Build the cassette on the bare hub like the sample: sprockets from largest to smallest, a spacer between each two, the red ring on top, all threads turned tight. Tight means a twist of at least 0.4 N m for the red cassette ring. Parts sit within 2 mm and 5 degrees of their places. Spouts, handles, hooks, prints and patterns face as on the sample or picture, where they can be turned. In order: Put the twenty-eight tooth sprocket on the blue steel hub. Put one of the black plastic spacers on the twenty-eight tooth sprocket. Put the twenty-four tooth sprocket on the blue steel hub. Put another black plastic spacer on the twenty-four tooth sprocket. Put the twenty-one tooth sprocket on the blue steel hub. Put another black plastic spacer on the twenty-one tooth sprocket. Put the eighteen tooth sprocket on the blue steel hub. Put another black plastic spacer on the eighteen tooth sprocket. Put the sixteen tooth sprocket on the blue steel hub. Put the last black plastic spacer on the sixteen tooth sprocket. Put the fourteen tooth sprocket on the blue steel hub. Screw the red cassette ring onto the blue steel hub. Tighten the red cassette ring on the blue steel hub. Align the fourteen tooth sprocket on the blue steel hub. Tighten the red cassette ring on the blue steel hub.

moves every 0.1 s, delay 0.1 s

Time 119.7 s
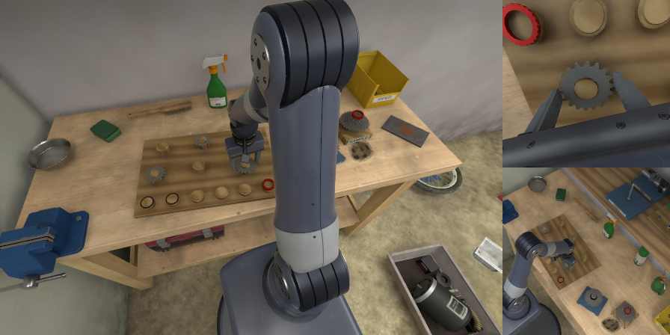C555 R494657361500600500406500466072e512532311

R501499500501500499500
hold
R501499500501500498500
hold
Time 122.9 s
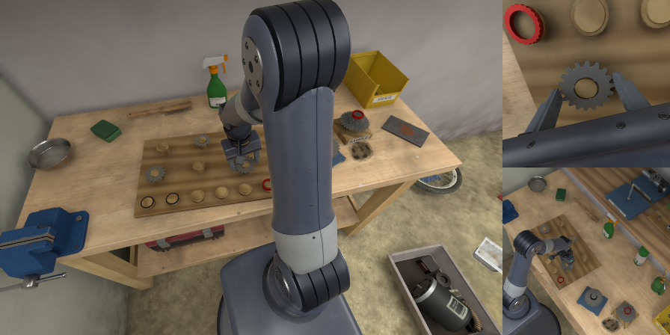C555 R494656362509600503406510466072e510532310

R501499500501500499500
hold
R501499500500500499500
hold
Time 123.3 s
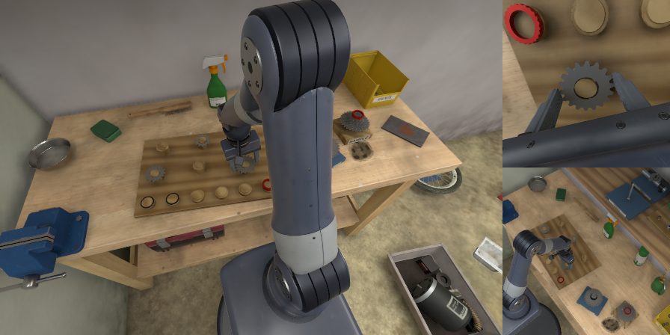C555 R494656362510599504407511466072e510532310

hold
R501500499501500499500
hold
hold
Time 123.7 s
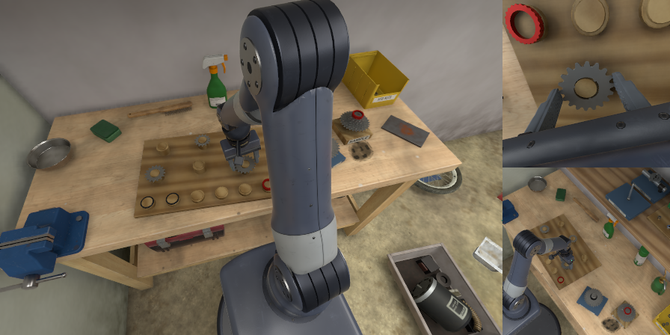C555 R494656362512599505407513466072e510532310

R501499500500500499500
hold
R501498500
R501497500
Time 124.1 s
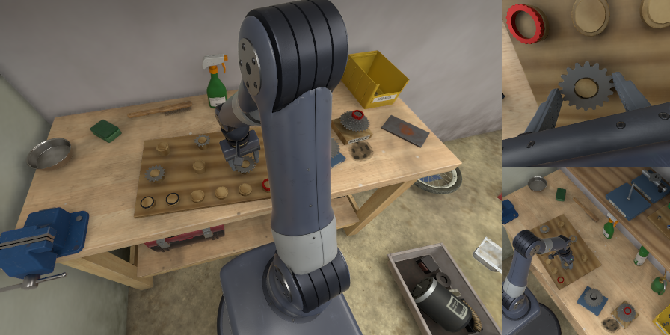C555 R494656362513599505407513466072e509532310

hold
hold
hold
R501491499500503500500
R504483499500506501500
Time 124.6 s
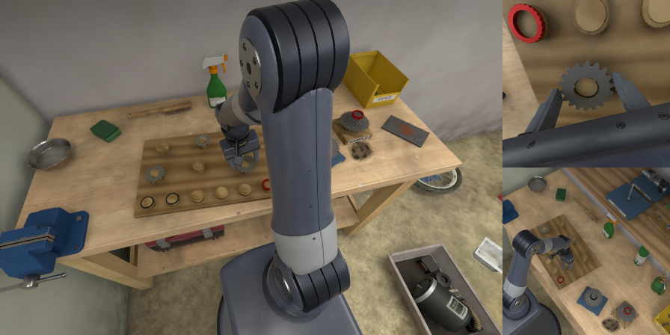C555 R494655362513599505407514467072e510532309

R512479501500510501500
R522480504500513501500
R528484506501516502500
R532489506501518502500
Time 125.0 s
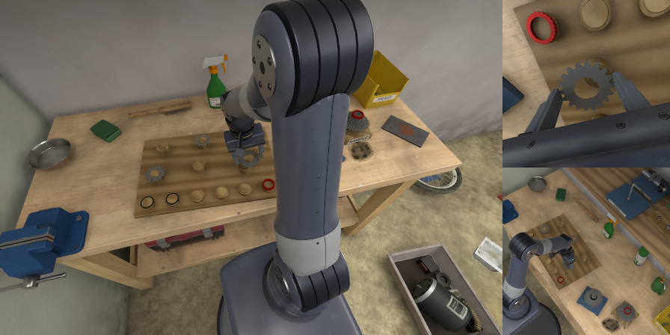C555 R500647363512599503402512482072e516529304

R531493506501518501500
R529494506501518501500
R528493505501518502500
R528493505500518502500
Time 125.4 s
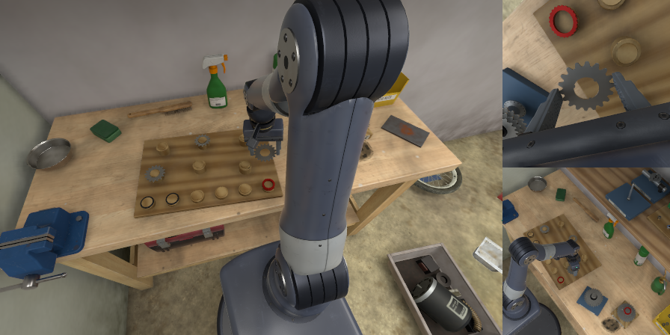C554 R515642368509600501401509511072e523527306

R527494505500517502500
R527494505501518502500
R526494505501518501500
R526494505501518501500
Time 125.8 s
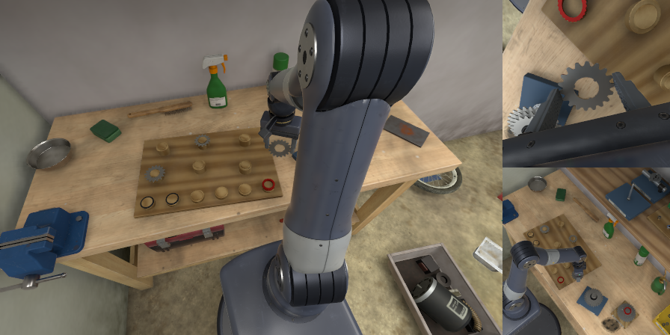C554 R527640370506600500407506537072e527527306

R527494505500518502500
R528493506500518502500
R529493506501518501500
R530493506501518501500
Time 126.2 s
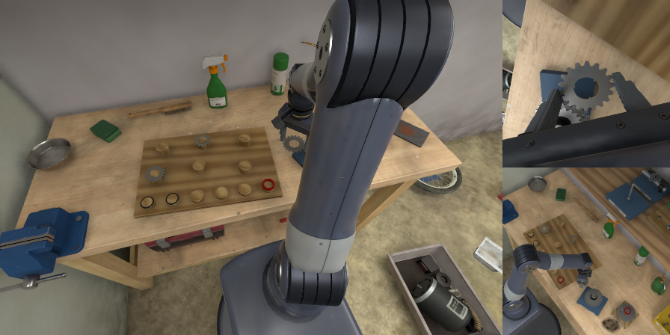C554 R539637373504600499421503561072e532527307

R532492506501518502500
R534493507501517502500
R537495508501515501500
R536499507500513501500
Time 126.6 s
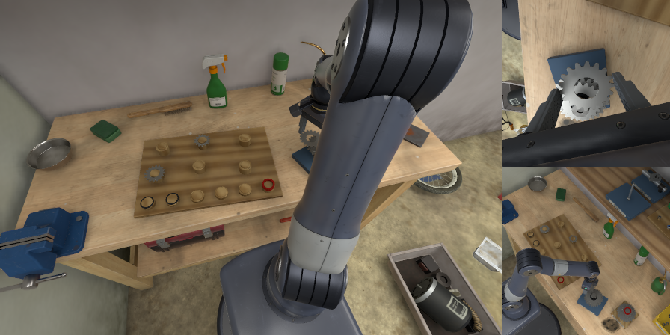C554 R552634376501600500439500579072e537528309

R526506505500508501500
R514511503
R505508501
hold
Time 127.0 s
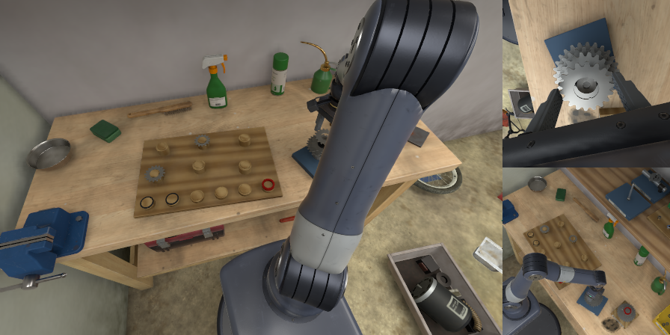C554 R562637378499600500447500585072e541530312

hold
hold
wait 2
R499500499
hold
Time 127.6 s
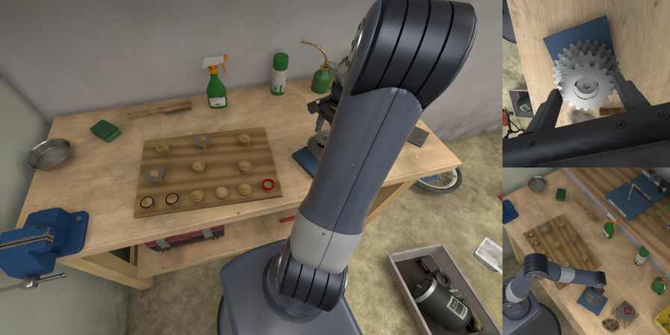C554 R562637378500600500447500585072e541530312

hold
R500499500
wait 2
R500501500
R499502500
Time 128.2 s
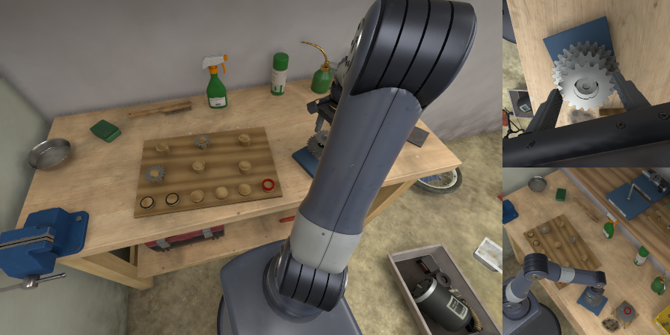C554 R562638378500600500447500585072e541530312

R499503500
R500504499
R501505499
R500505500
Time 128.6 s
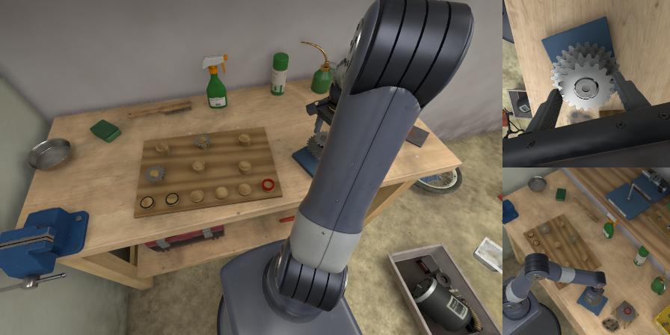C554 R562639378500600500447500585072e541531313

R500505500
R500505499
R500505499
R500505500
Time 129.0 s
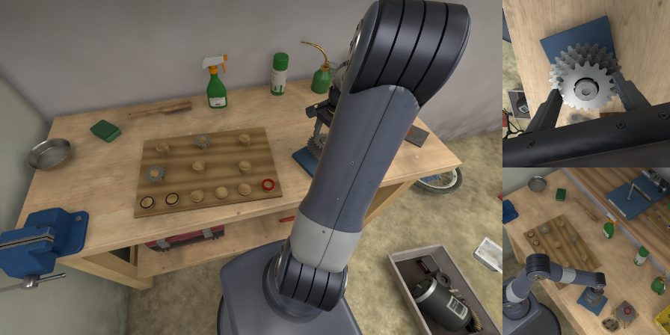C554 R562642378500600500447500585072e541531315

R500505500
R500505499
hold
hold
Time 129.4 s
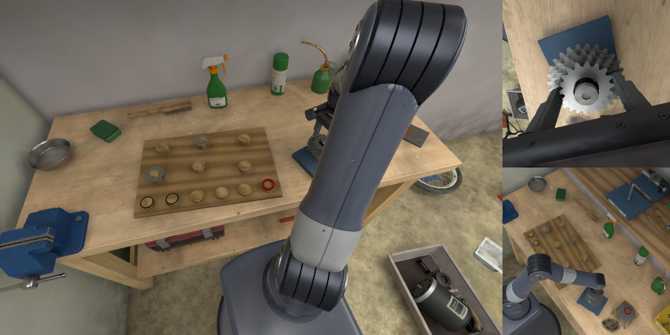C554 R562644378500600500447500585072e541532316

R500500500
hold
hold
hold
R500499499500500500511
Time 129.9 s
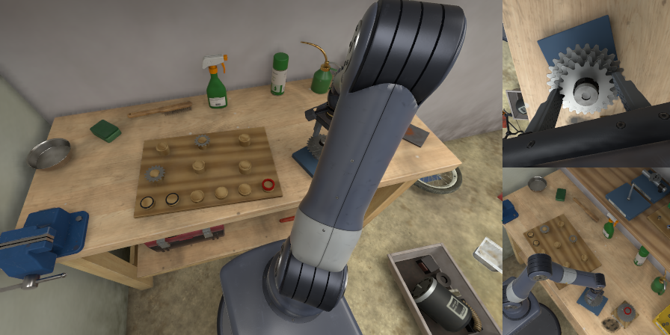C554 R562644378500600500447500585072e542532316

hold
hold
R500500500
R500495500500499500500
